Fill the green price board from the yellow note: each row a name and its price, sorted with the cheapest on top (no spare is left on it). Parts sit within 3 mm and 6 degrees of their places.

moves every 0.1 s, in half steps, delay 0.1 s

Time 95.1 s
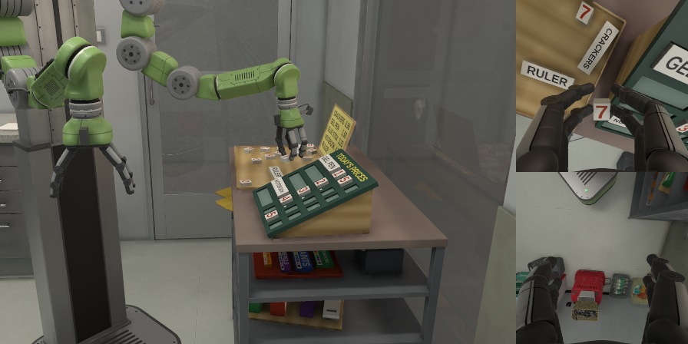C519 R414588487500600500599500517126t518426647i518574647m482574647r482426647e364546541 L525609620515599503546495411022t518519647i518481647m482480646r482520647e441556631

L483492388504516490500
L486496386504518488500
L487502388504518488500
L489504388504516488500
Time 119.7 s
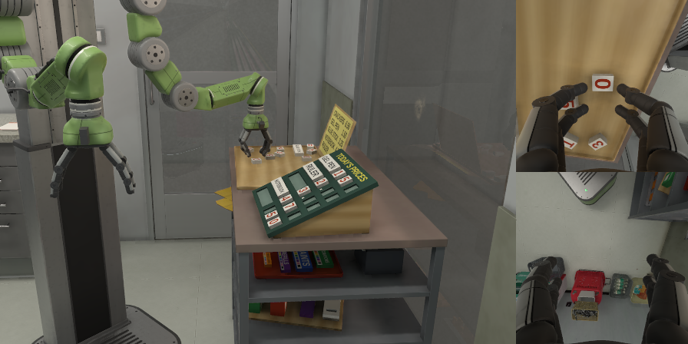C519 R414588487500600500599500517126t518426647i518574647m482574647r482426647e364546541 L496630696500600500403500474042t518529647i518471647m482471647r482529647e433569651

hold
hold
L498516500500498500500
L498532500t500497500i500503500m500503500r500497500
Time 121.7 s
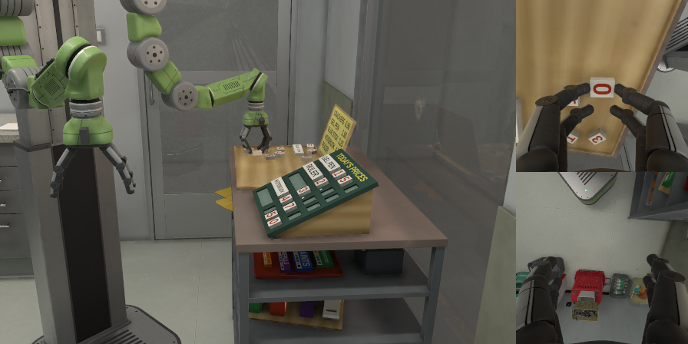C519 R414588487500600500599500517126t518426647i518574647m482574647r482426647e364546541 L496627696500600500404500473032t518524646i518476646m482480645r482520645e433569651

Lt500486495i500521493m500516494r500484494 B505519500
Lt500489496i500516494m500508497r500492497 B509533499
Lt500490497i500513496m500500501r500500501 B512544499
Lt500493499i500510498m500493504r500507504 B513550499
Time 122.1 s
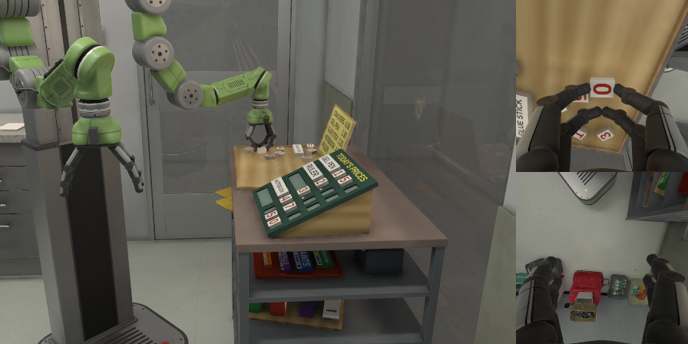C519 R420588490501600501599499516126t518426647i518574647m482574647r482426647e370546545 L502625699501600500404501473029t518523646i518477646m482493641r482508641e439569654

Lt500495499i500507499m500492504r500508504 B513552500
Lt500496499i500506499m500492503r500508503 B512547500
Lt500497499i500505499m500494502r500506502 B510537499
Li500504499m500495501r500505501 B507524499
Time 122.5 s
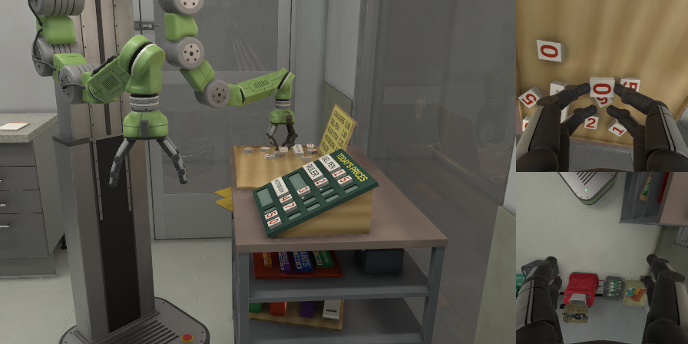C519 R441588504499600500599501516126t518426647i518574647m482574647r482426647e388546556 L523628712499600499404499473031t518523647i518476647m482484645r482516645e457569666

Lt500497499 B503511500
Lt500498499i500503499m500497500r500503500
hold
hold
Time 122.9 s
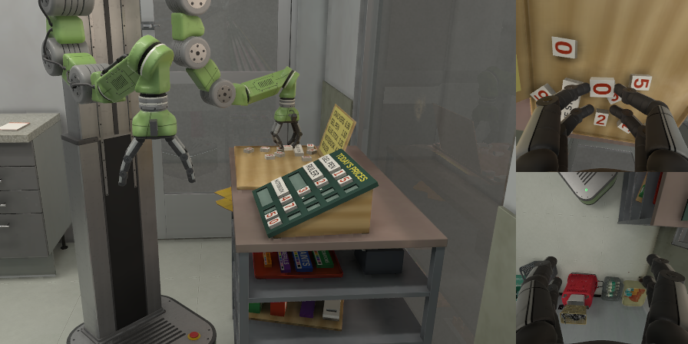C519 R443588504500600500599500516126t518426647i518574647m482574647r482426647e393546560 L525626713500600500404500473032t518524646i518476647m482480646r482520646e462569669

Lt500497500i500505499m500501500r500499500
Lt500493499i500509498m500506499r500494499
Lt500492498i500511497m500508498r500492498
Lt500494498i500509498m500504499r500496499
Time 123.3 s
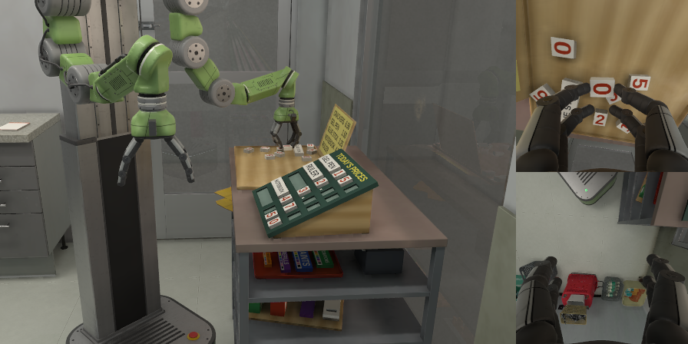C519 R443588505500600500599500516126t518426647i518574647m482574647r482426647e393546559 L525627713500600500404500473031t518523647i518476647m482482645r482518645e463569669

Lt500495498i500507498m500499500r500501500
Lt500497499i500506499m500496501r500504501
Li500505499m500496501r500504501
L498490486500504500500t500497499i500504499m500496501r500504501
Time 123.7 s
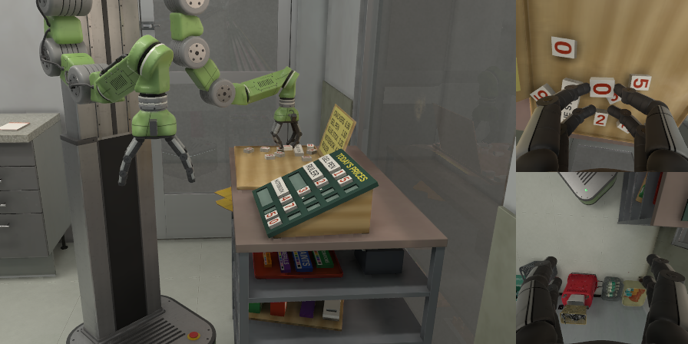C519 R443588505500600500599500516126t518426647i518574647m482574647r482426647e393546560 L525627713500600500404500473031t518523647i518476647m482483645r482517645e463569669

L499478462500508500500t500498500i500504499
L500470434500520498500m500498501
L501466414500538498500i500503500r500502501
L503466400500554500500m500499500
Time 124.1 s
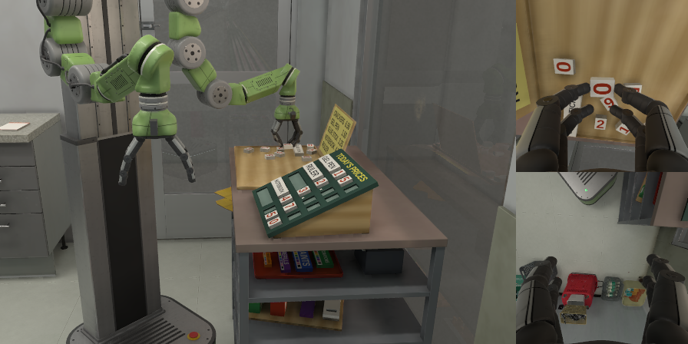C519 R443588505500600500599500516126t518426647i518574647m482574647r482426647e393546560 L526622704501600500401501483032t518524647i518476647m482480646r482520646e460569666

L504464394500562502500m500499500
L508466392500564502500t500498499i500503499
L510468392498564500500
L512470390498564500500
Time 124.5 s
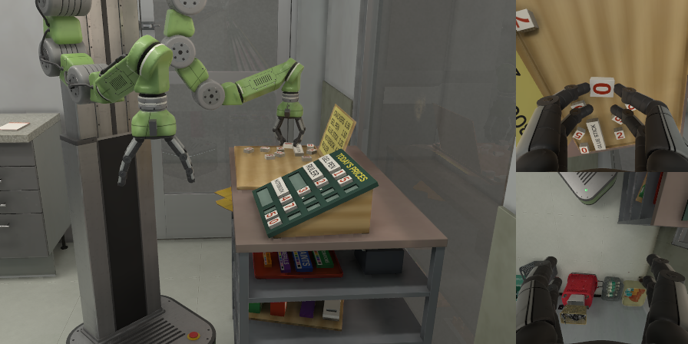C519 R443588505500600500599500516126t518426647i518574647m482574647r482426647e393546560 L527615682500600501403500526032t518524647i518476647m482479646r482522647e456569659

L514472389498564500500
L516472389498566500500
L516472389498566500500
L514474389498564500500
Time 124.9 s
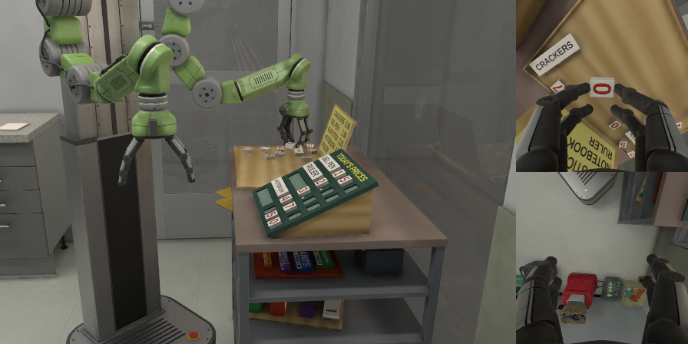C519 R443588505500600500599500516126t518426647i518574647m482574647r482426647e393546560 L531610660500600501425500567032t518524647i518476647m482479646r482522647e455567655

L516476389498564500500
L518476389498564500500
L518476389498564500500
L520478389498564500500
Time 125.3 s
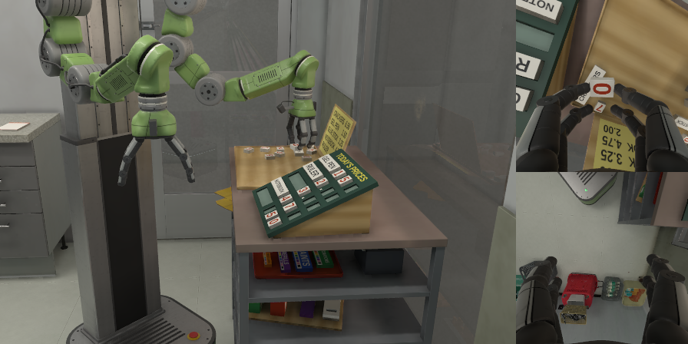C519 R443588505500600500599500516126t518426647i518574647m482574647r482426647e393546560 L534605637500600501462499593032t518524647i518476647m482479646r482522647e460564650

L520480389498564500500
L520480389498564500500
L520482389498566500500
L520482389498564500500
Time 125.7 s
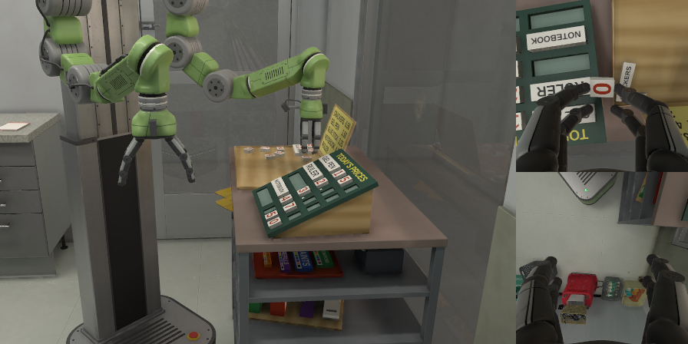C519 R443588505500600500599500516126t518426647i518574647m482574647r482426647e393546560 L539601614500600501508499600032t518524647i518476647m482479646r482522647e469559643

L520484389498564500500
L520484389498564500500
L522488391498564498500
L522488391498564498500
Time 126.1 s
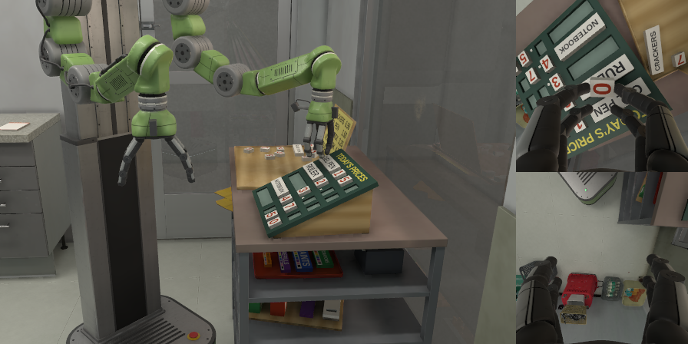C519 R443588505500600500599500516126t518426647i518574647m482574647r482426647e393546560 L543598590499600501551500586032t518524647i518476647m482479646r482522647e478553631

L524490389498564498500
L524492389498564496500
L522496391500564492500
L521500397503560482500
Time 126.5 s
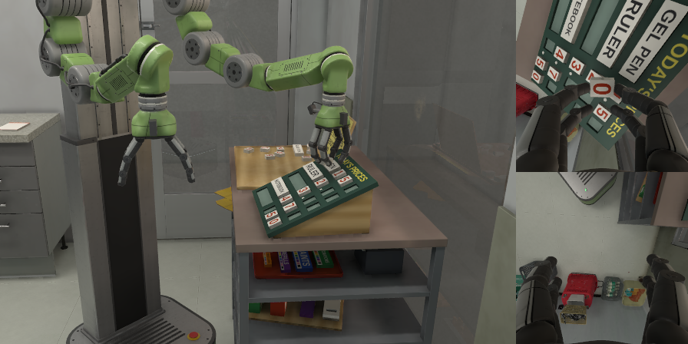C519 R443588505500600500599500516126t518426647i518574647m482574647r482426647e393546560 L548597568501600501584499554032t518524647i518476647m482479646r482522647e487544617

L519502407507554468500
L515510419511544458500
L514516429512534452500
L516522445509522456500
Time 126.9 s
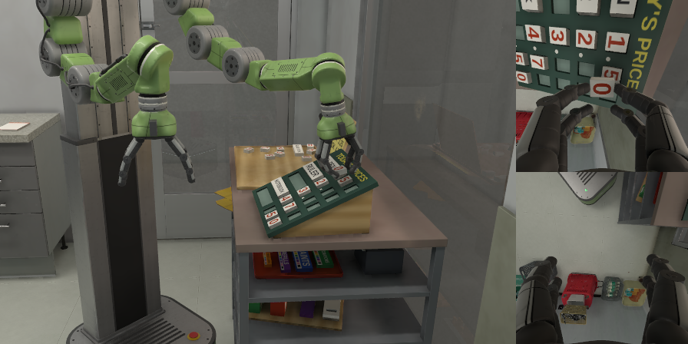C519 R443588505500600500599500516126t518426647i518574647m482574647r482426647e393546560 L552599549523597505595477520032t518524647i518476647m482479646r482522647e487539605

L517530469505510466500
L514528492501502480500
L508516502
hold
